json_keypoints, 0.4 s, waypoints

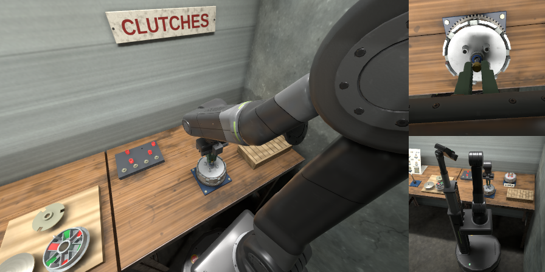R 140 326 982, 0 0 -100, 98 -20 0, 12. Base. Head 50 45. Camera -118 64 1476, 46 54 -71, 77 -64 0
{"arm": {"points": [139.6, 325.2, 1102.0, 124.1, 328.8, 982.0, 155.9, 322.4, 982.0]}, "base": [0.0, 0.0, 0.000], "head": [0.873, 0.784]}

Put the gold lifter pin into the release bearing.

{"arm": {"points": [139.0, 325.6, 1081.5, 129.6, 328.0, 961.5, 149.2, 324.0, 961.5]}}
